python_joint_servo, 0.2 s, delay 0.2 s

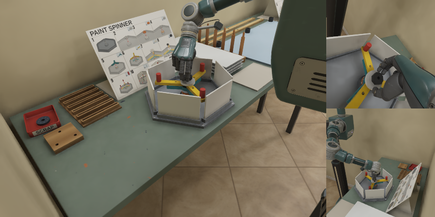R joints 70 67 -96 84 126 -67 -102, 449 -298 103, 0 2 -100, -23 97 2, 42, tips 14 18 124, 24 75 125, 7 75 125, -10 40 66, -21 39 59. Torso joints 859. Base. Camera 70 386 529, 47 -64 -60, -82 -56 -5
arm.servo_j([1.230, 1.164, -1.677, 1.463, 2.194, -1.173, -1.783])
arm.gripper.move(0.042)
arm.move_thumb(0.014, 0.018, 0.124)
arm.move_index(0.024, 0.075, 0.125)
arm.move_middle(0.007, 0.075, 0.125)
arm.move_ring(-0.010, 0.040, 0.066)
arm.move_little(-0.021, 0.039, 0.059)
torso.move(0.859)
base.move(0.000, 0.000, 0.000)

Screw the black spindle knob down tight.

arm.servo_j([1.290, 0.940, -1.717, 1.318, 1.985, -1.614, -2.366])
arm.move_index(0.024, 0.074, 0.126)
arm.move_middle(0.007, 0.074, 0.125)
torso.move(0.860)
